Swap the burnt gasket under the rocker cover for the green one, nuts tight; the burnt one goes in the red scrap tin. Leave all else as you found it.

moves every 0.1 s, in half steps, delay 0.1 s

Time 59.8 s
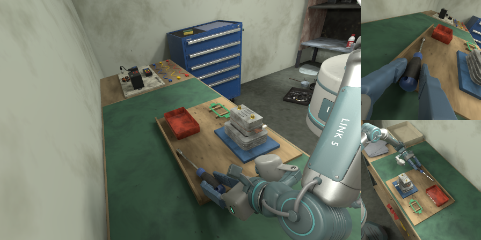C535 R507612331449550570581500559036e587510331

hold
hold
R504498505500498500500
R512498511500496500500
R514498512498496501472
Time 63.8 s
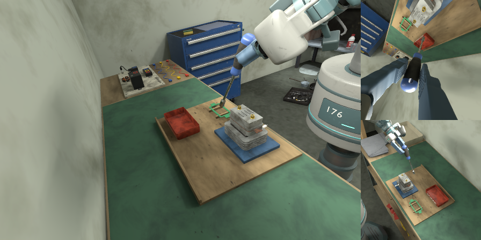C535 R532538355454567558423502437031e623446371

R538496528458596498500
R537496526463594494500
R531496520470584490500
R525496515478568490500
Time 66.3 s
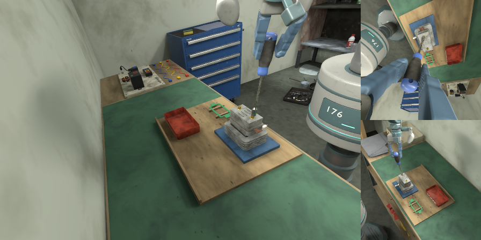C535 R544540365501591541403491522031e620445380

R487502498501500496500
R480502496503500489500
R477504494504496484500
R482506495504490486500
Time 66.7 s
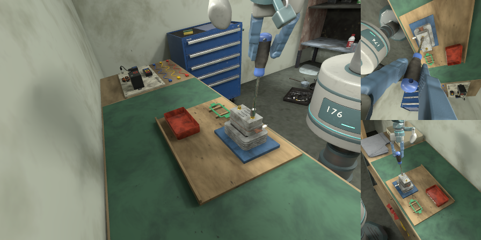C535 R540541364507590542402498522031e613449377

R493506498502480493500
R503504497501466498500
R507500496500452500500
R507496494499444498500
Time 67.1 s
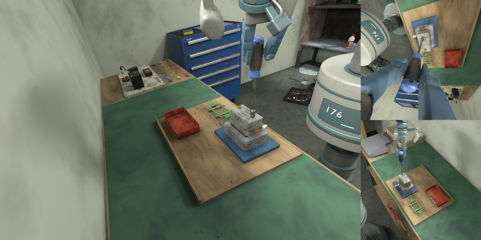C535 R538542363505589545400502507031e613449376

R503496495501462496500
R502496499501484496500
hold
hold
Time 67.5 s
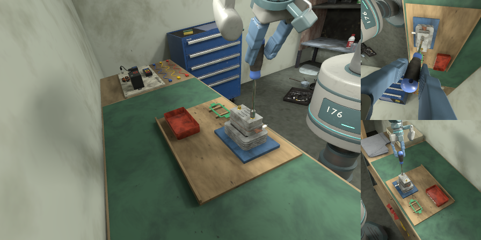C535 R539542362493589545402501481031e618446377

R507498496499452498500
R509498489501406498500
R516500489501388498500
R516502491501392496500
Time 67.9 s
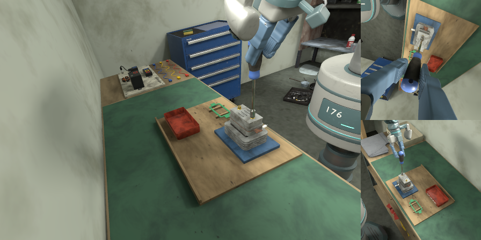C535 R540542360473589538419501441031e631441383

R515502495501396496500
R516500497503400495500
R515500500503414497500
R511500503503430497500
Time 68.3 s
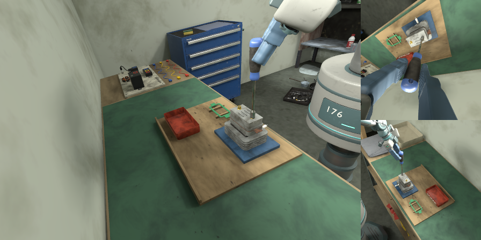C535 R543542359455589508483501401031e645437393

R509500503503438497500
R509500503504440499500
R510500505504442499500
R511500507504442499500
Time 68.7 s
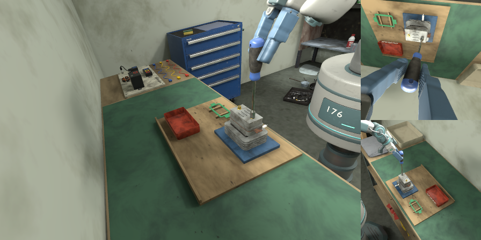C535 R544542359456589489524501403031e648436396

R509500508504442501500
R509502508504442501500
R507500508504436501500
R507500510504430501500
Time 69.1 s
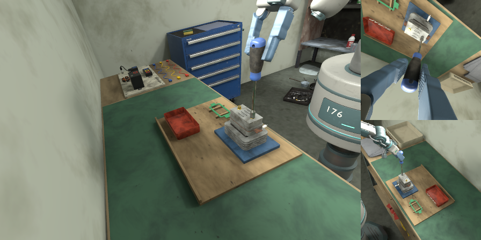C535 R546542360466589470567501426031e646436397

R505500511504424501500
R506500513503410503500
R505500515501396504500
R501500516501390502500
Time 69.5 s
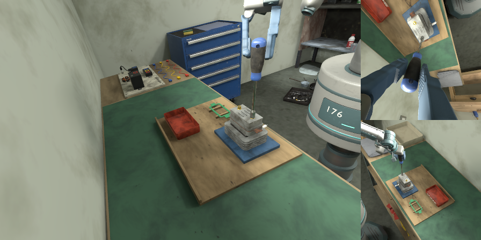C535 R547542362489589456598501479031e633439398

R496500516501388502500
R496500514501388504500
R493500511499388504500
R492500509499390502500
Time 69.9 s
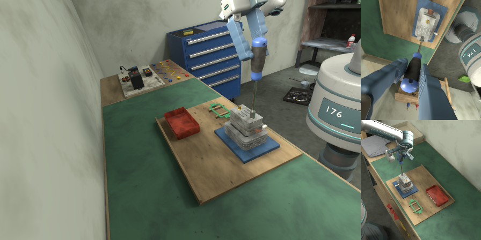C535 R546542366525589462582501558031e613446396

R489500505499390502500
R490500503499388502500
R492500500499402502500
R496500499498444501500
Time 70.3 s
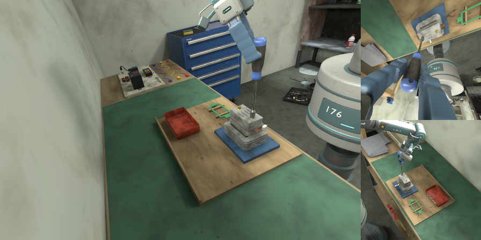C535 R543542367545589492514501599031e601454388

hold
hold
R504500499498500501500
hold
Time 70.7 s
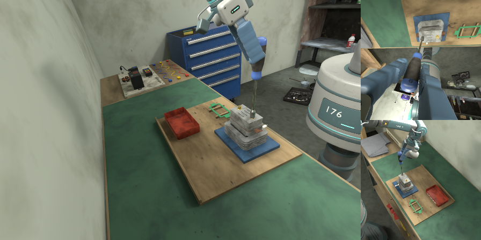C535 R542542368545589499499502600031e600454387

R503500497500500500512
hold
hold
hold
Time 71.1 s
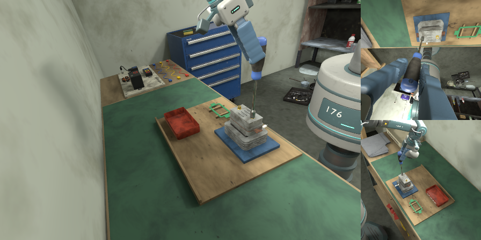C535 R542543367545589499499502600043e600454387

R507498502499516502500
R514498504502560508500
R520496504504600513500
R524494497506616513500
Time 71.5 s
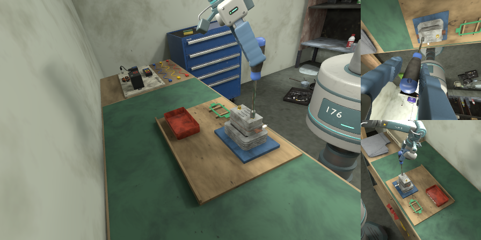C535 R543543368540591487528501596043e608449392

R522496489510618512500
R516498483513618509500
R511498482512618507500
R509496481513614502500
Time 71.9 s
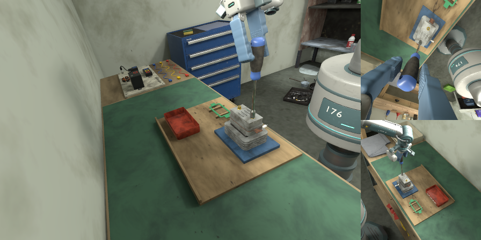C535 R547543366512595470592501539043e627441396

R505496482513608500500
R501498481512602498500
R499498484511598497500
R495496485508596493500
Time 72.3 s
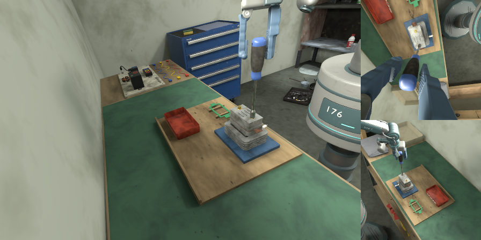C535 R548543362490597479592501462043e637438394

R494498485508598491500
R490498488508600491500
R487498491505606490500
R485498492503612489500
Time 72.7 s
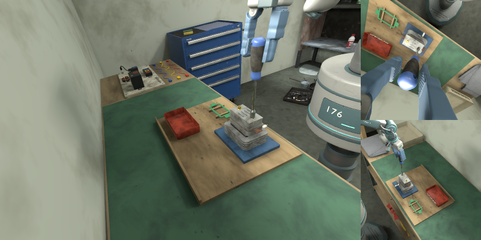C535 R545543359486599494543501410043e634439391

R482498497500616487500
R482498501496618487500
R483498507492618488500
R484498511493618490500
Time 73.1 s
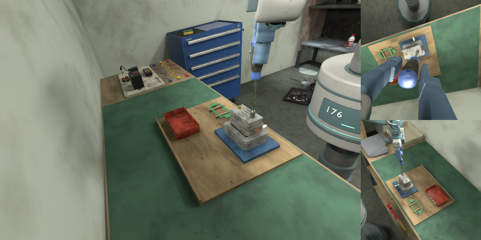C535 R542543358494600502469500405043e627441388

R487498512494620495500
R490498516498620499500
R495496518500618500500
R497498520501618502500
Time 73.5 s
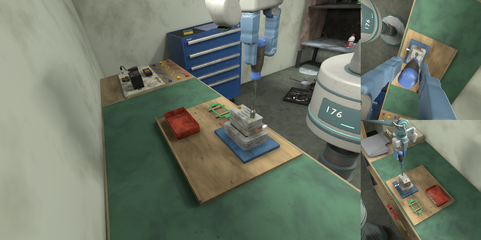C535 R538543360501600500407500464043e622443388

R502498520501618502500
R506498519501618502500
R513496515502618499500
R517498509502612499500
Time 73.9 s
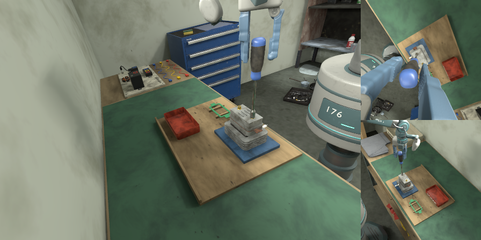C535 R538543365500600499419500558043e623442390

R514498504500570500500
R506498500501524502500
hold
R502498499500500500500
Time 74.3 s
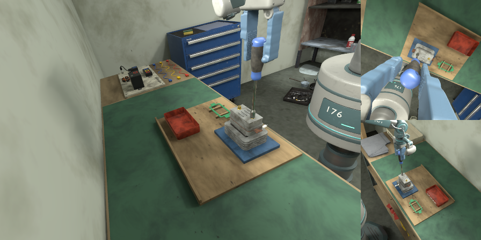C535 R540543366499600500450500587043e625442390

hold
R502498501500500500474
hold
hold
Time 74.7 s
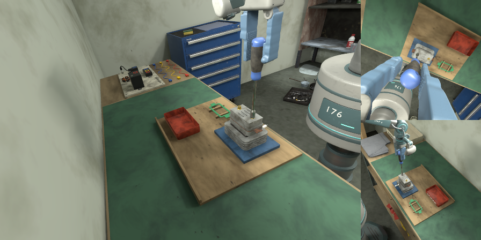C535 R540543366500600500451500587042e624442390

hold
R504496499500492500500
R500496494500450500500
R498496488499406498500
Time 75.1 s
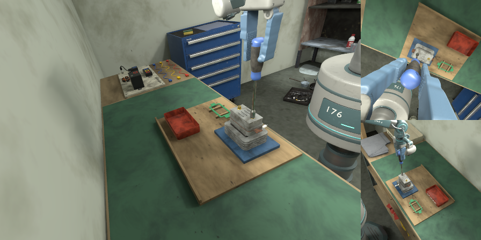C535 R540543366499600500445500583033e624442390

R498496486499384498500
R500496485499380498500
R504496484499380498500
R507496483499380498500
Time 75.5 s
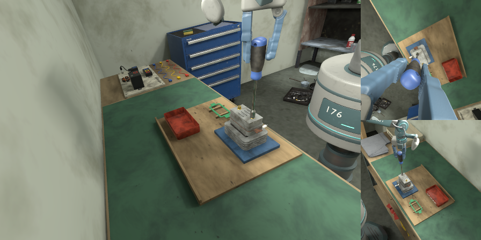C535 R539543363500600500401500513033e623442389

R511498486499380498500
R513498488498380499500
R516498491499382498500
R519496492499382498500
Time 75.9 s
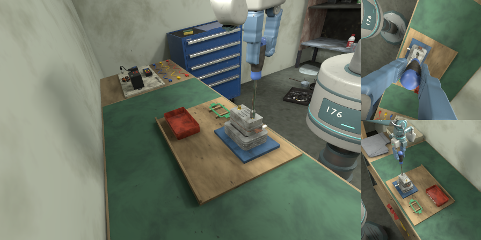C535 R541543360499600500428499431033e625442388

R518496497499380496500
R519496501499380496500
R518498505501380498500
R519498507501380498500
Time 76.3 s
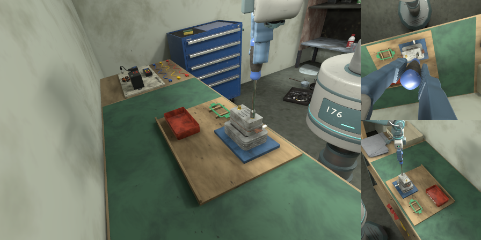C535 R544543359499600500509500400033e627441389

R516496510501380498500
R512496513501382498500
R509496516501382498500
R507498517502380499500
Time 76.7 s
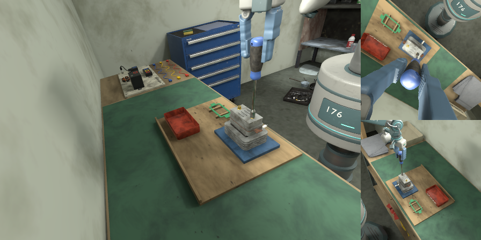C535 R546543362500600499583500444033e629440390

R503498516502380499500
R498498515502380499500
R496496514502380499500
R493498512500380500500
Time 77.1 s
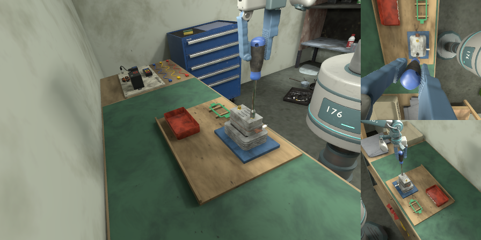C535 R546543365500600500595500530033e629440391

R491498511500380500500
R490498507500380500500
R489496503501380502500
R488496502501388502500
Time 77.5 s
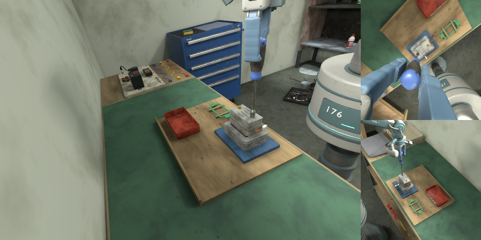C535 R543543367501600500536500593033e627441391

R494496500501430502500
hold
R502496499499496502500
hold
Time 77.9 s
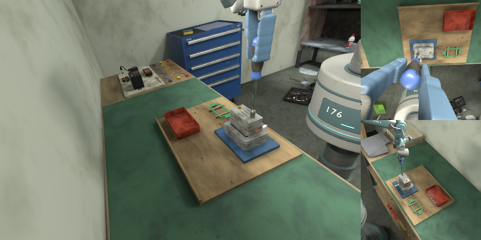C535 R542543367500600500495500600033e626441391

R500498500500500500500
hold
hold
hold
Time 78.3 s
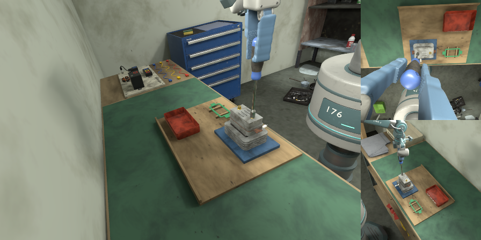C535 R542543367501600500495500600033e625441390

hold
R504498499
hold
hold
hold
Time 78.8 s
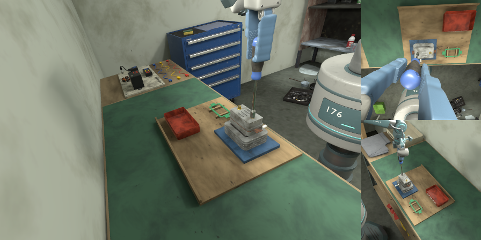C535 R542543367500600500495500600033e626441390

R504498499498500501510
hold
hold
hold
R503496503500508500500
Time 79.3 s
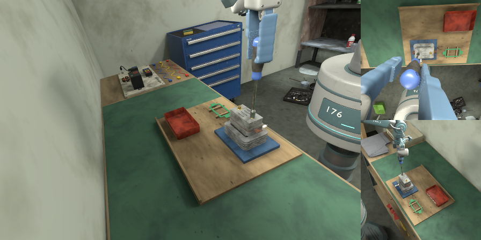C535 R542543366500600500495500600043e626441391

R511496507500550500500
R519498509500594500500
R523498501500616500500
R523498493500620500500
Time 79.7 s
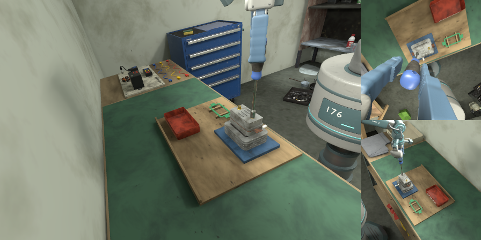C535 R545543368500600499550500586043e629440391

R519498486502620499500
R516498485502620499500
R511496482500620500500
R509496481501620502500
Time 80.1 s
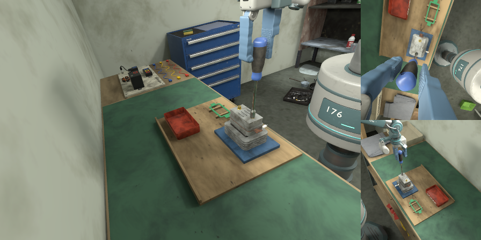C535 R548543364500600500599500515043e631440391

R503498480500620500500
R498498480500620500500
R492498479500620500500
R490498482500620500500
